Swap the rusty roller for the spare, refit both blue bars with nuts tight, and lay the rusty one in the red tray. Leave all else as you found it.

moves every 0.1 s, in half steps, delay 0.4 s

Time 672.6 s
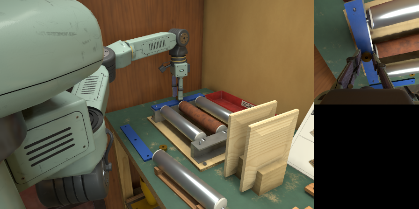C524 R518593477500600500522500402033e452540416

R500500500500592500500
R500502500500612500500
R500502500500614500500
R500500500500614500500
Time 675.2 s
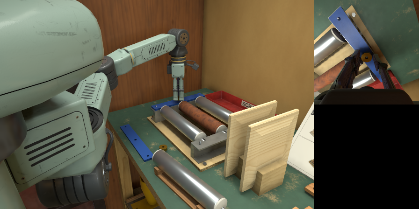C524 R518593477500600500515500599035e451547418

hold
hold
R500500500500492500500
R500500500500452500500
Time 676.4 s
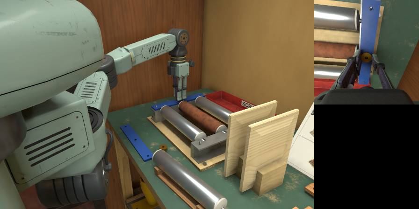C524 R518593478500600500440500580028e451546418

R501500501500386500500
R501500501500386500500
R501500501500384500500
R501500501500386500500
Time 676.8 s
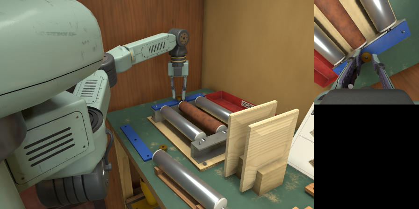C524 R518593477500600500400500506028e451545417

R500500500500384500500
R500500500500384500500
R500500500500392500500
R500496500500434500500
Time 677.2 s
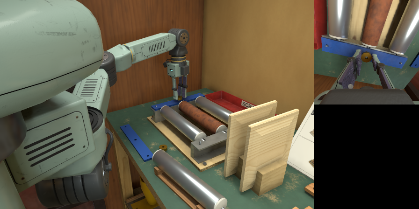C524 R518593477500600500431500427028e452543417

R500494500
hold
R500498500
hold
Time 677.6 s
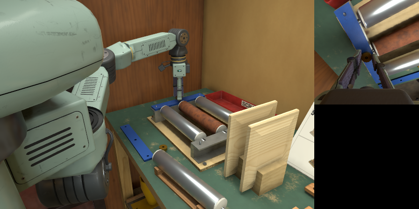C524 R518593477500600500509500400028e452541416

hold
R500486500
R500474500
R497468503
R493472507501498501500
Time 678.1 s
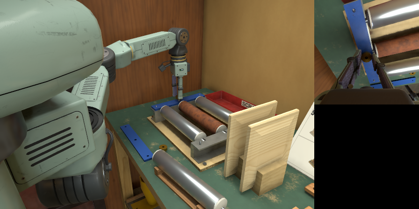C524 R518592477500600500520500402028e452540416

R477488519500492500500
R458506534500488500500
R437528550500480500500
R430548557500472500500
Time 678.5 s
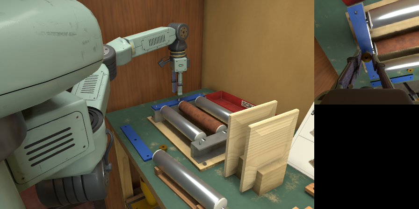C524 R517588478500600500519500402028e453538415

R432566554500468500500
R442580547501468501500
R461578532501476501500
R480568517501484501500
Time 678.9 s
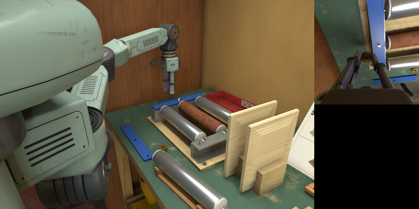C524 R507590486500600500532500405028e451540416

R493550507
R499532501
R499514499
R499504499
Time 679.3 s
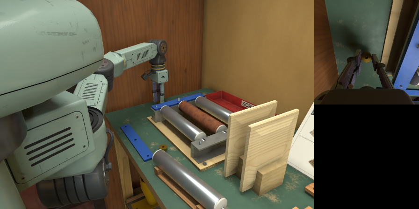C524 R496605495500600499549499413028e449548418

R500500500
hold
R500500500500500500524
R500500500
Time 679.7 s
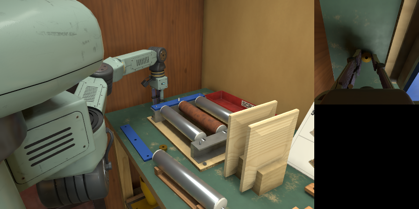C524 R495613495499600500552500415028e447552419

hold
hold
hold
hold
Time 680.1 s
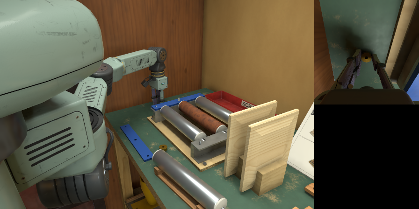C524 R495613495499600500552500415032e447552419

R500496500
R500480500
R504460499501500499500
R519436493506502497500
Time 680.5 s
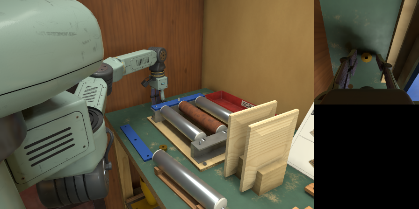C524 R495613495499600500552500415052e447552419

R536420485507504496500
R556418477506506497500
R574426470504508499500
R587440466500508500500
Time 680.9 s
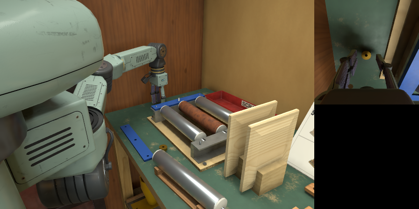C524 R496607495500600501552501415052e448550418

R590454464496506501500
R586474465493506504500
R567496472493504504500
R544512483496502501500
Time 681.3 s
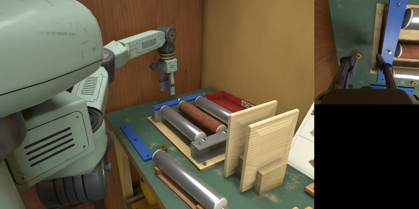C524 R510590490502600505547504412052e451541416

R520518492
R506512497
hold
hold
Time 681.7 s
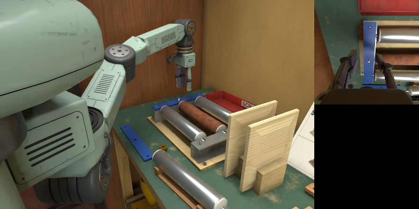C524 R525585483500600501544501410052e467539415

R500500500
R500504500
R500516500
R500530500499500501500
R500536500
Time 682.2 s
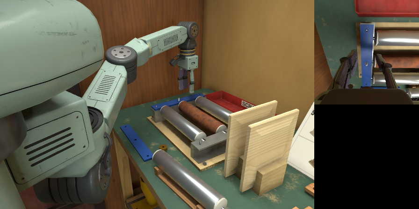C524 R528587482500600501544500410052e468540415

R500536500
R499530501
R499524501
R500514500
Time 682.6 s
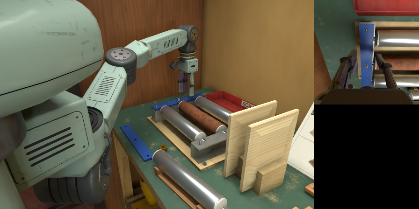C524 R528591482500600500544500410052e468542416

hold
hold
hold
hold
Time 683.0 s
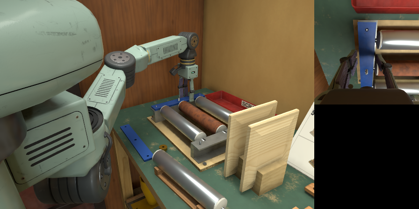C524 R528598482499600500544500410052e467545417

R500500500499500499460
R500500500499500499460
R500500500500500500460
R501500499500500500460
R500500500500500500460
R500500500
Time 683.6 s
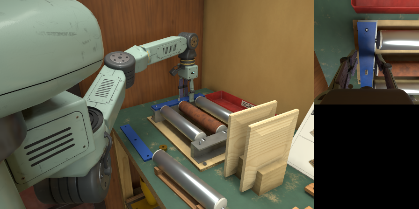C524 R528598482500600499544499410049e466545417

hold
hold
R500492500
R500476500
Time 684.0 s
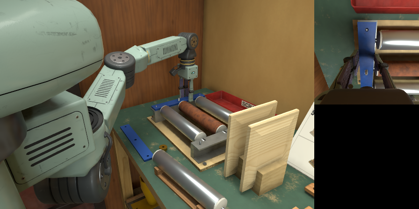C524 R528598482500600499544499410040e466545417

R500460500
R500454500
R490456498501516501500
R473462495500540500500
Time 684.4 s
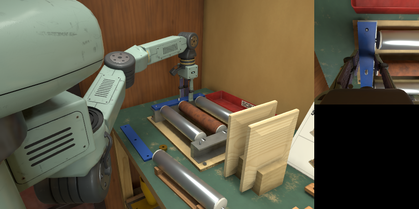C524 R528597482500600499544499410040e466545417

R461468494499566501500
R461476494499586501500
R465484495499596501500
R466490494499598501500
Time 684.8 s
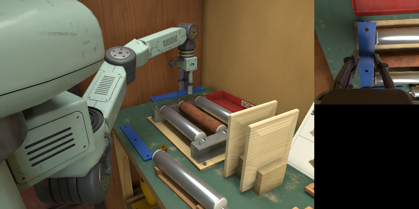C524 R527589482500600500540500408040e467541416

R466490494499598501500
R463490494500598500500
R465492495499598499500
R465496495499598501500
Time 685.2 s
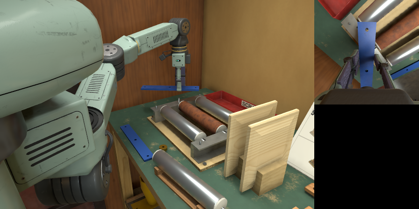C524 R518583481500600500471500404040e459538415

R465496495499600501500
R463496494500600500500
R463496494500600500500
R463498494500600500500
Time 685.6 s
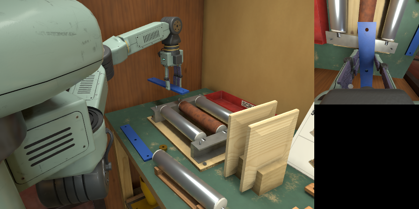C524 R510582480500600499413500450040e450538415

R465500495500600500500
R465502495500596500500
R465502495500600500500
R465504495500600500500
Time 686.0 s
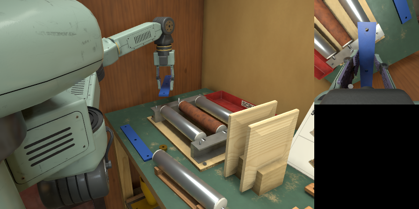C524 R502581478500600499403500525040e442539415

R463506494500600500500
R465508495500598500500
R465508495500600500500
R468508495499598499500
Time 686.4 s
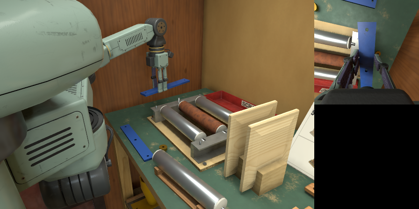C524 R495582477500600499447500585040e435541414

R468512495499598499500e468506489
R468516495500600500500e468500487
R463524494500590500500
R453538492499578499500
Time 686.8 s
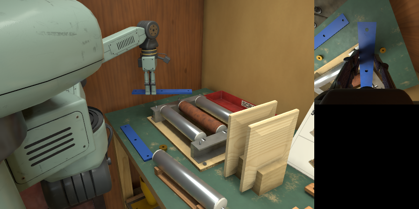C524 R488584476499600500511500599040e427544413

R446560493499556499500
R448584492499526499500
R462590492499506499500
R479580495
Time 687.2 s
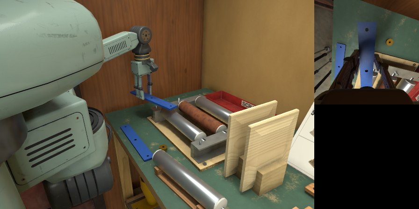C524 R479589474499600500580501560040e420546410

R490560498
R497540500
R499522499
R501506499
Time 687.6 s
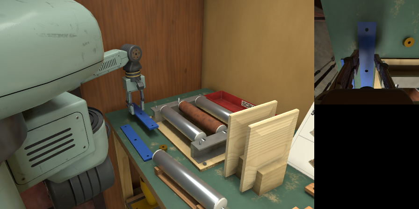C524 R469607473500600500590500544040e409555407

hold
hold
R500500500500502500520
hold
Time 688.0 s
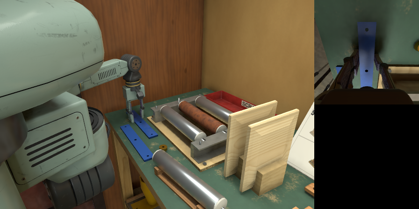C524 R468615473500600500590500545040e407560406

hold
hold
hold
hold
R500490500
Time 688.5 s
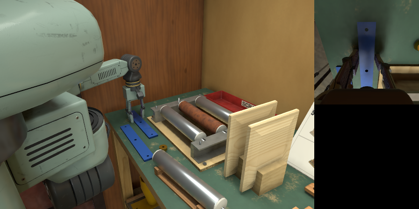C524 R469615473500600500590500544048e407560406

R500472500500498500500
R507448496507488496500
R517430489517468489500
R526424484526448478500
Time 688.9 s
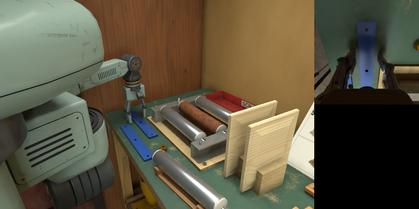C524 R469615473500600500590500544060e407560406

R536436477530432468500
R542448471530422462500
R550456466525420457500e458504465
R555462462519420451500e471510475
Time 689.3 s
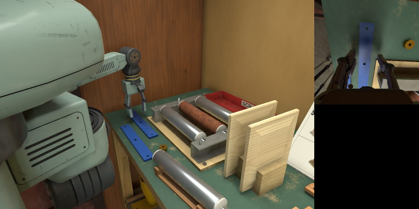C524 R470604472504600507584493554060e405555404

R559468460517420448500e485510487
R562472457511420445500
R562478455504422444500
R566484450501422441500
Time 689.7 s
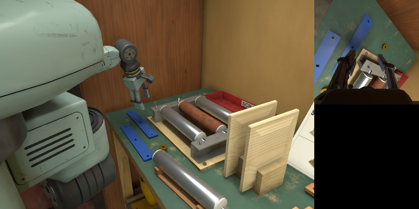C524 R480592465518592535537461584060e394553395

R567488452500424442500
R567490452496424443500e567516555
R570492449491422442500e589514564
R572498448490422443500
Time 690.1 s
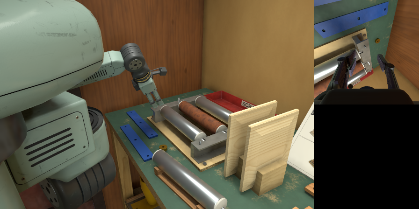C524 R493586456524579557466452581060e393555395

R572500451490420446500
R572506451488420450500e639490552
R573510449488420456500e638446534
R569512453491428464500e627414511
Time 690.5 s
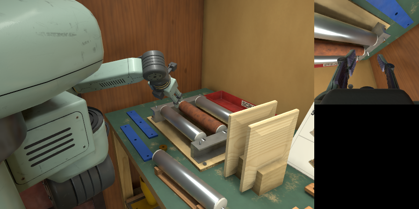C524 R508583445520570568413481545060e407558406

R564516460495446474500e610422497
R554520470498464483500e584444492
R536522488497482491500e548468493
R517516500e518488496
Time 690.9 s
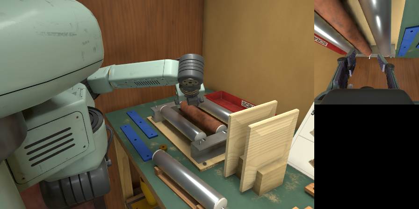C524 R524584434504571570403519486060e436553417

R503506503499500499500e500498500
R500502500
hold
hold
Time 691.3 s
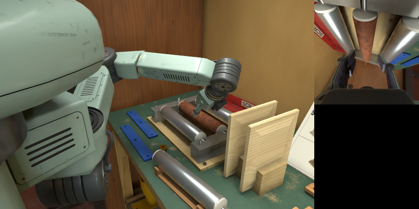C524 R535588428493572569414531459060e455541416

R498512513
R498524524
R497532531
R495532530
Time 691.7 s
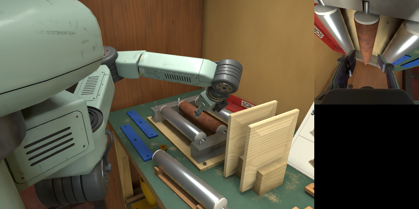C524 R536590428493573568415531458060e455540416

R497528525
R498522521
R500522520
R498522521
